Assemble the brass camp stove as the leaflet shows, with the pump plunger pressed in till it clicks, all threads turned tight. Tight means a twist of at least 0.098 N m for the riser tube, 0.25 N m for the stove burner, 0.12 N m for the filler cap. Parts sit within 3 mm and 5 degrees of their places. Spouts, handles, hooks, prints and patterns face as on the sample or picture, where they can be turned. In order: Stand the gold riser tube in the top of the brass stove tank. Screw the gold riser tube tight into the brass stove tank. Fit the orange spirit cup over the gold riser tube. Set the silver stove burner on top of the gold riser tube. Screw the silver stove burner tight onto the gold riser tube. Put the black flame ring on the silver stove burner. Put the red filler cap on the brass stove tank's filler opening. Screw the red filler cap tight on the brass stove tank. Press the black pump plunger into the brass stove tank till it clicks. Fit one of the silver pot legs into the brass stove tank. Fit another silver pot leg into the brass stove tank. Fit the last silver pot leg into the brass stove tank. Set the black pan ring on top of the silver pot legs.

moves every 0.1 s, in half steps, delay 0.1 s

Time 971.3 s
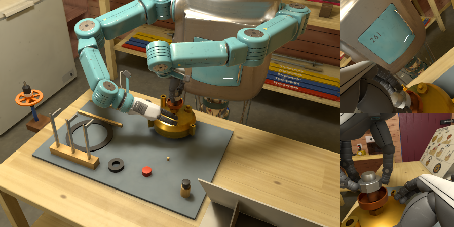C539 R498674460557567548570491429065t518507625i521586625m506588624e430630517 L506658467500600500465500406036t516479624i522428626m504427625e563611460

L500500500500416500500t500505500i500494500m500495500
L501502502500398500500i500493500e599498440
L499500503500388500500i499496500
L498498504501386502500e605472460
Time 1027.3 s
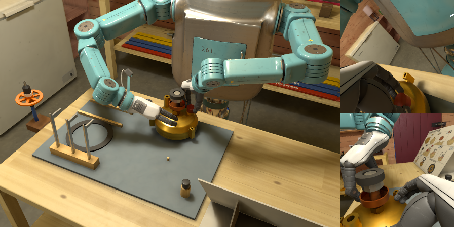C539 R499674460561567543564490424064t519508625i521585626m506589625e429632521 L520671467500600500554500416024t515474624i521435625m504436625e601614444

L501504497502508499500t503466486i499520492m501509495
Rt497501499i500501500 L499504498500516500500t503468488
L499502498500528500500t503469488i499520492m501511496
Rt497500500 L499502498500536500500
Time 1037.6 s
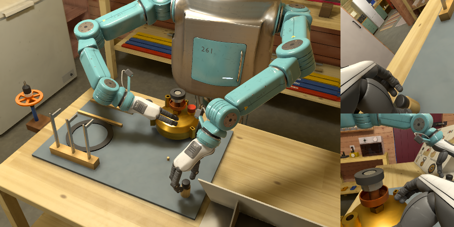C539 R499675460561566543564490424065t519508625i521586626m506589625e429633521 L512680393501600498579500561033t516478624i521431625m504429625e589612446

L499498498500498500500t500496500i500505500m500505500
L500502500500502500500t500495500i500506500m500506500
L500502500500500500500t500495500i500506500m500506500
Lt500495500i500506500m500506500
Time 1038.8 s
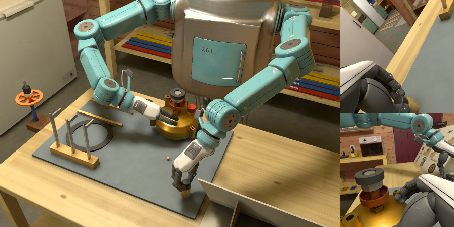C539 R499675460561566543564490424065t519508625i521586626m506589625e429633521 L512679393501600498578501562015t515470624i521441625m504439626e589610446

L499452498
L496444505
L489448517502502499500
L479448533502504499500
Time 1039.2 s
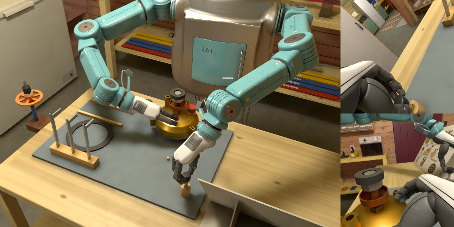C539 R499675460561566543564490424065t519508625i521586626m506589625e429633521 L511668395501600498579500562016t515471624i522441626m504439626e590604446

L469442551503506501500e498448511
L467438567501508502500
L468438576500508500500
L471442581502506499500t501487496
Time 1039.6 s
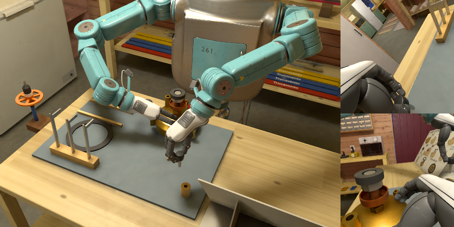C539 R499675460561566543564490424065t519508625i521586626m507589625e429633521 L505657406500600498581501558016t515471624i522441626m504439626e590593449

L472446585502506499500t501486496i499508497
L474450588503506501500t501484495i499509496
L476454592503506501500t502483495i499510496m500507497e494444528
L477460594500506500500
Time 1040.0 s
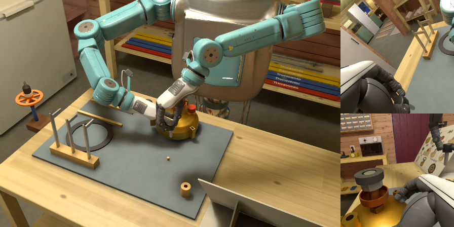C539 R499675460561566543564490424065t519508625i521586626m507589625e429633521 L499644426500600499584500554015t515470624i521441625m504439626e590581454

L478464598500504500500t501485496i499509497m500506497
L479472600503504501500t501487497i499507498m501505498
L482480600503504501500t501485496i499508497m501506498
L486494602502504499500t501483495i499510496
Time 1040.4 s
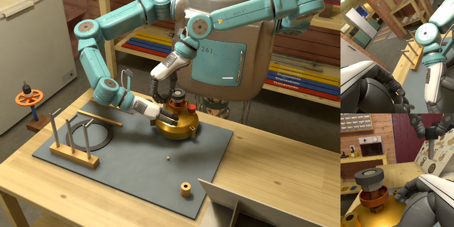C539 R499675460561566543564490424065t519508625i521586626m507589625e429633521 L495638445500600499585500552016t515470624i521441625m504439625e587572461

L491506604502504499500m500507497e480478525
L498522597e483504504
L508538586500504500500e490532480
L517550570e494548468
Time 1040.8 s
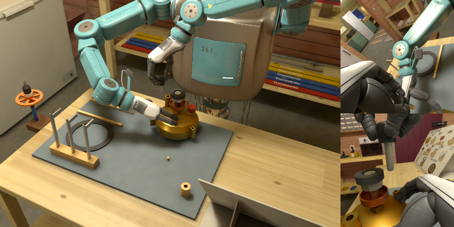C539 R499675460561566543564490424065t519508625i521586626m506589625e429632521 L494641466500600500586500550015t515470624i521441625m503439625e584572462

L526552555503504501500e500538474
L526544536e502522484
L519534518e500512493
L509522506
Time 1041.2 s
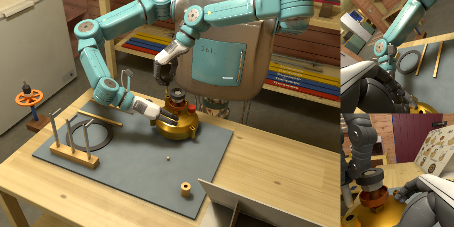C539 R499675460561566543564490424065t519508624i521586626m506589625e429632521 L499650477500600500588500548015t515470624i521441625m503439625e584578458

hold
hold
hold
L496506501497502495500
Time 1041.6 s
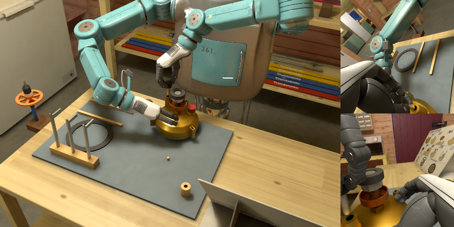C539 R499675460561566543564490424065t519508625i521586626m506589625e429632521 L500652477500600500588500548015t515470624i521441625m503439625e583578458

L492510503492502491500e476510506
L494512502493500493500e481514500
L497510499e493518493
L499508498e498522489
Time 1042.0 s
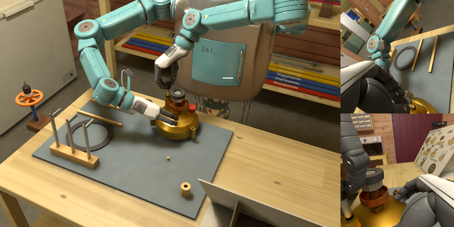C539 R499675460561566543564490424065t519508625i521586626m506589625e429632521 L499654477504600496588498548015t515470624i521441625m503439625e580580458

L499512498e500524488
L499516498e496524491
L500520500e497528488
L500520500e497530488
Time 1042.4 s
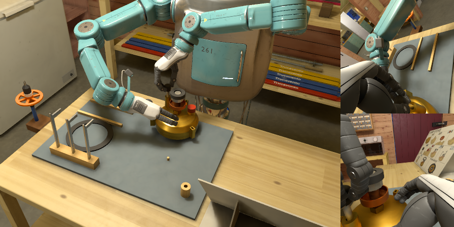C539 R499675460561566543564490424065t519508624i521586626m506589625e429632521 L499657478504600496588498548015t515470624i521441625m503439625e580586456

L499522498e496526491
L499522498e495530492
L499522498e496530491
hold
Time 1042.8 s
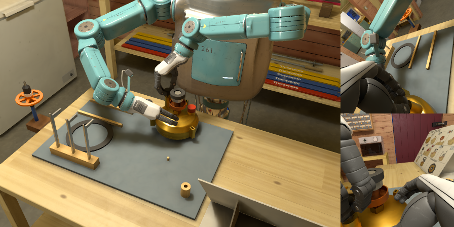C539 R499675460561566543564490424065t519508624i521586626m507589625e429632521 L499662477504600497588498548015t515470624i521441625m503439625e579592454

L500504500
Lt500488496i500506498m501505498
hold
hold
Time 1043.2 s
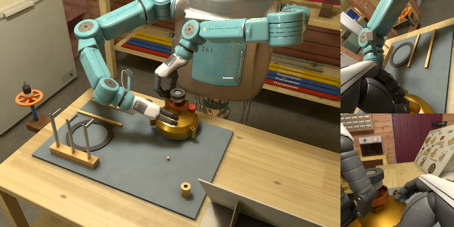C539 R499675460561566543564490424065t519508624i521586626m507589625e429632521 L499662478504600496588498548016t515471624i521441625m504439625e579593453

L499504498t501480494i499511496m501507497e501508497
L499506498t502473490i499516494m500510496e501518494
L499508498t503471489m500511495e500524493
L499512498t503468487i499518492m500512495e500526493
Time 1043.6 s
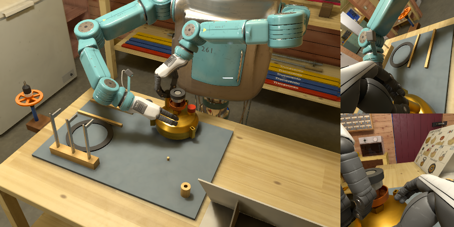C539 R499675460561566543564490424065t518508624i521586626m506589625e429632521 L499662477504600496588498548015t515470624i521442625m504439625e579595453

L499516498t504467486i498519492e500528493
L499518498t505463483i498520490m502513494e498528494
L501522497e500532493
L502526496i500522489e500534493
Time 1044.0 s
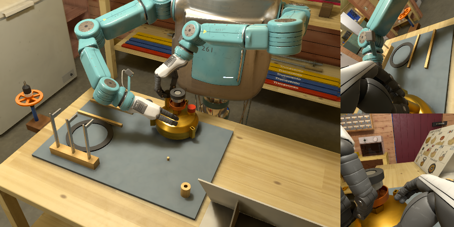C539 R499675460561567543564490424065t518508624i521586626m506589625e429632521 L499663478503600496588499548014t514470624i520443624m504440625e579600451

hold
hold
hold
L501528497
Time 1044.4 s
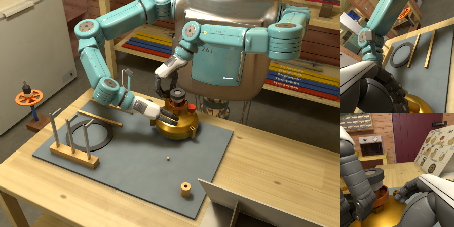C539 R499675460561567543564490424065t518508624i521586626m506589625e429632521 L499663478503600496588499548013t514470624i522444624m505440625e580601451

L501530497e499530496
L501532497e499536496
Le499536496
hold
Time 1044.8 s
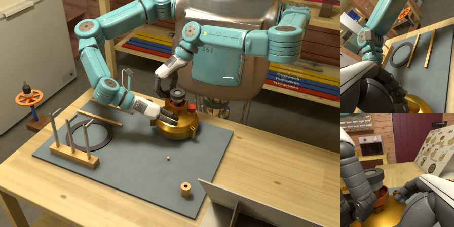C539 R499675460561567543564490424065t518507624i521586626m506589625e429632521 L499663478503600496588499548013t514470624i522444624m505440624e580605450

hold
hold
L501520497t505465485i498518492m500512496e501518497
L501508497t504472490i498514495m500509497e502520496
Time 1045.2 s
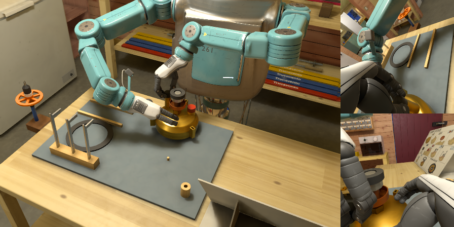C539 R499675460561567543564490424065t518507624i521586626m506589625e429632521 L499663478504600496588499548014t514470624i522444624m505440625e580606450

L501504497t503478493i498510496m499507498e502522496
L499502498t503482495i498508497m500506498e502516499
L501500497t502484496i499507497e502510499
L501498497t502486497i500506498m500505498
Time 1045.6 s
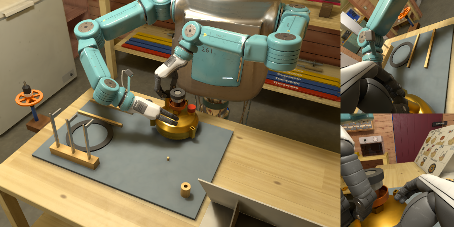C539 R499675460561566543564490424065t518508624i521586626m506589625e429632521 L499663478504600496588498548015t514471624i521443625m504439625e580609450

Lt502491498i500503499m500503499
Lt501492498
Li499504499
Li499505498m500504498
hold
R499508503i500501500m498498500 Lt500495499i500503499m500502499
R499498503t497498500i500502500m498499500 L499500498500504500500t500499500i501500500m500500501
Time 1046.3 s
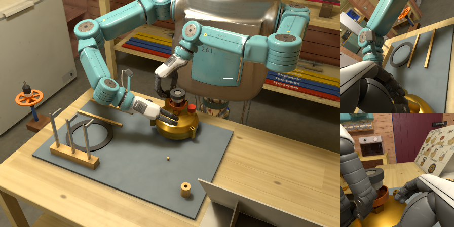C539 R499675460561566543564490424065t518508624i521586626m506589625e429632521 L499663478504600496588498548016t514471625i521442625m504439625e580609450

R498482501500500507500t497496500i500504500m498501501 Lt500501500i500499500m500499500
R495462496495498510500t498496500m498501500 L500500500500500500500t500501500i500498500m500498500
R484446487486494519500 L500494500t500502500i500497500m500497500
R471442474476488530500 L500484500500498500500t500502500i500496500m500496500
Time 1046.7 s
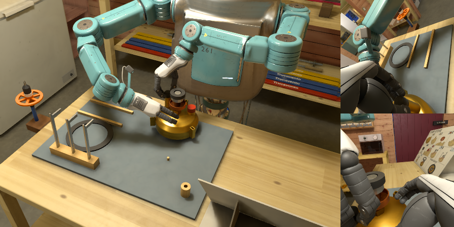C539 R498668459555573541567492426071t515504625i521590626m504590625e428628521 L499662477504600496588498547020t514474625i522440625m504437626e580609450

R453444461469486537500t500499500e501444483 L504468499t500507499i500489500m500491499
R437452455465484537500e502448484 L511450502t501505499m500493499
R427462454464484536500e502458489 L525438502501506502500t501503500
R423468455464486536500 L548434500503510501500t501500500
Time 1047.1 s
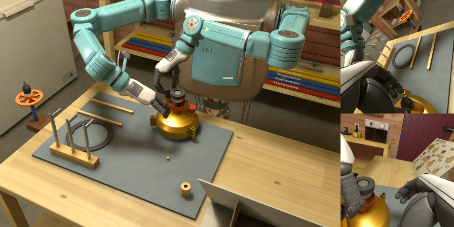C539 R484658450529592526576494435072t515503625i521590626m504590625e428617518 L502652478504600496589498546035t515479624i522430625m504429625e583603449

R420470454464488533500 L572438489503514501500
R418472458465488530500 L589448483501514502500t500499500
R416476459465486530500 L597458473501514502500
R416476459464486528500 L600468466503516501500
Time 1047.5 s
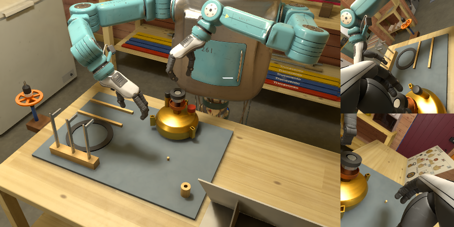C539 R468653441509600505582496443072t515503625i521590626m504590625e428613519 L516642475502600497592500538034t515478624i522429625m504428625e603600445

R418476458463488527500 L602476459504516499500i499500500e630510499
R418478458461488528500e495490510 L602484455503514501500e634514511
R425484458463488527500 L600490452503512501500
R435492463465488523500 L600498452503512501500
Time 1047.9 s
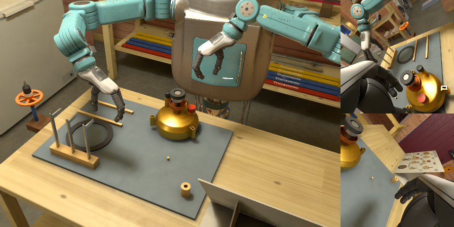C539 R450648431490597478588498452072t515503625i521590626m504590625e427612520 L537637466500600498596500528034t515478624i521429625m504428625e630603446

R451498470473490517500 L595506455502512499500
R467500479482494512500 L585510466502508499500
R482500488490498507500 L567512478502506499500
L546510489
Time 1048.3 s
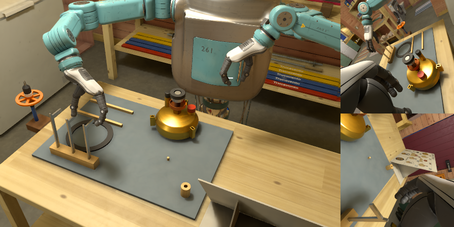C539 R440647424481590460591501458072t515503625i521590626m504590625e427613521 L558638458500600500598500521034t515478624i521429625m504428625e651609455

R499502498498500501500 L523506495
L509504499
L502502499
hold
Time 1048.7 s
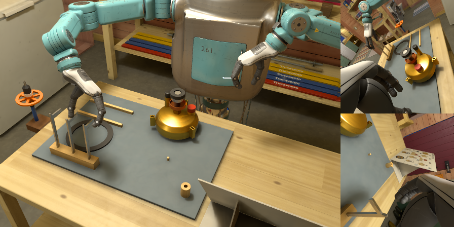C539 R440648424480589459591501458072t515503625i521590626m504590625e427613521 L561639457500600500598500520034t515478624i521429625m504428625e654610457

hold
hold
hold
L501500502
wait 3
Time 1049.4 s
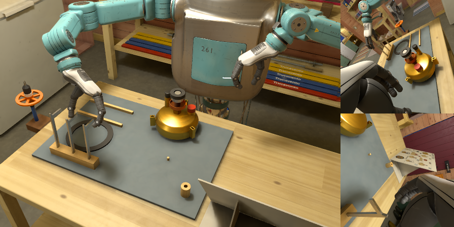C539 R440648424480589459591501458072t515503625i521590626m504590625e427613521 L561639458500600500598500520034t515478624i521429625m504428625e654610457

R501512504497500499500t500504500i500496500m500495500
R503522508496500501500
R501528509t500504500i500496500m500495500
R502528506t500504500i500496500m500495500
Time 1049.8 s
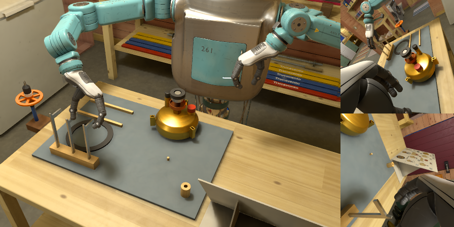C539 R440652425480588457591500458064t515507625i521586626m504585625e426615523 L561639458500600500598500520034t515478624i521429625m504428625e654610457

R501524502499502498500t500504500i500496500m500495500
R500516500t500504500i500496500m500495500
R500508500500500500500t500504500i500496500m500495500
R500502500501498502500t500504500i500495500m500495500
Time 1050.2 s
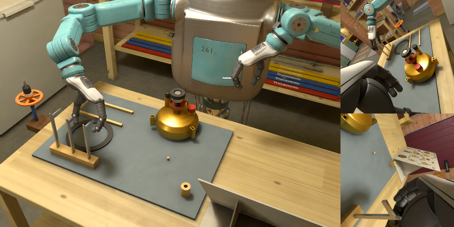C539 R441655426480588457590500457054t515511625i521581626m504579625e426617524 L561639458500600500598500520034t515478624i521429625m504428625e654610457

R500500500500500500500t500504500i500495500m500495500
Rt500504500i500495500m500495500
Rt500504500i500494500m500495500
R500500500501498502500t500504500i500494500m500495500
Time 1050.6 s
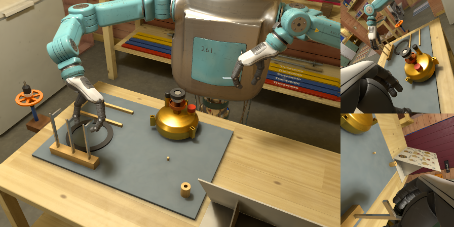C539 R441655426480588457590499457044t515515625i521576626m504574625e425617524 L561639458500600500598500520034t515478624i521429625m504428625e654610457

R500500500500500500500t500504500i500494500m500495500
R500500500499502498500t500505500i500494500m500495500
R500500500500500500500t500505500i500494500m500495500
Rt500505500i500494500m500495500
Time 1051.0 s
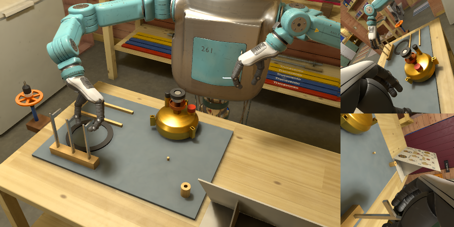C539 R441655426480588457590499457033t515521625i521568626m504568625e426617524 L561639458500600500598500520034t515478624i521429625m504428625e654610457

R500500500500500500500t500505500i500494500m500495500
R500500500t500505500i500494500m500495500
Rt500505500i500494500m500495500
R500500500500498500500t500505500i500494500m500495500
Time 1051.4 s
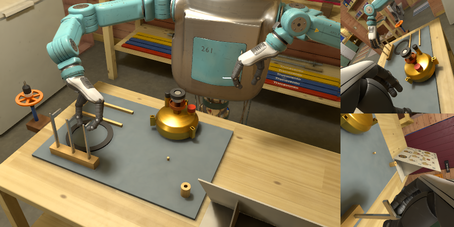C539 R441655426480588457590499457020t516526625i521561626m504562625e426617524 L561639458500600500598500520034t515478624i521429625m504428625e654610457

R500500500500500500500t499506500i500494500m500495500
R500500500500502500500t499506500i500493500m500495500
Rt500506500i500493500m500495500
R500500500501498502500t500506500m500495500
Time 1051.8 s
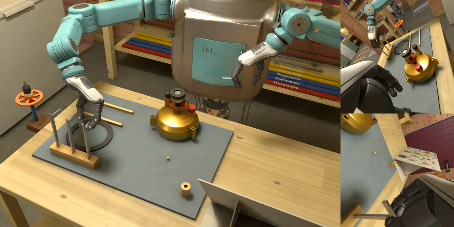C539 R441655426480588457590500457006t515533625i521553626m504555625e425617524 L561639458500600500598500520034t515478624i521429625m504428625e654610457

Rt500506500m500495500
Rt500502499i500496499m500499500
Rt501507497i500492497m500499499
Rt501513495i499488496m501497498
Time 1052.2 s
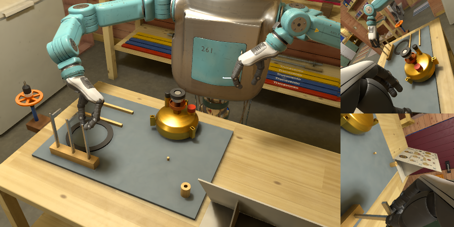C539 R441655426480588458591500458002t515535625i521551626m504553625e426617524 L561639458500600500598500520034t515478624i521429625m504428625e654610457

Rt502518493i498487494m501496497
R500494500
R501484502i499487495m500496498
R501466502e499482503
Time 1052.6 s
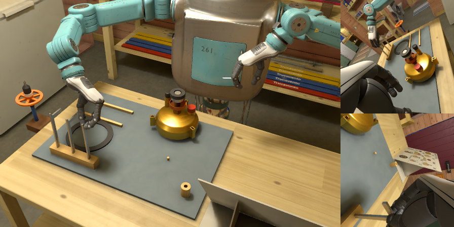C539 R441654426480588458591500458000t515536624i519551626m505552624e426617524 L561639458500600500598500520034t515478624i521429625m504428625e654610457

R501450502t502516495e500474500
R501448502
R501460502
R501476502t503518494i498490496
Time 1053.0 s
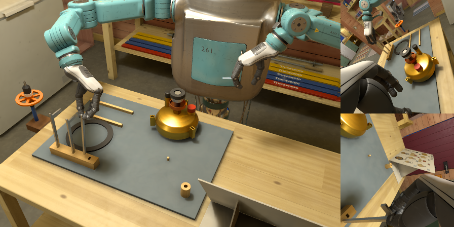C539 R441644426480588457591500458000t514535624i522549625m504552625e426612523 L561639458500600500598500520034t515478624i521429625m504428625e654610457

R501490502
hold
hold
hold
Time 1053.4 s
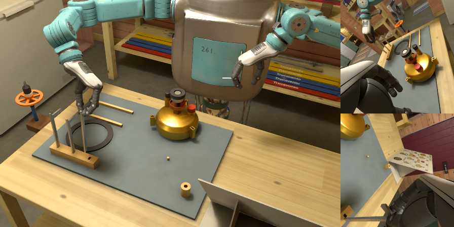C539 R441643426480588458591500458000t514535624i521549625m504553625e426612523 L561639458500600500598500520034t515478624i521429625m504428625e654610457

R509496503500496500500
R522492507500494500500
R542486513499488498500
R562482522499482498500
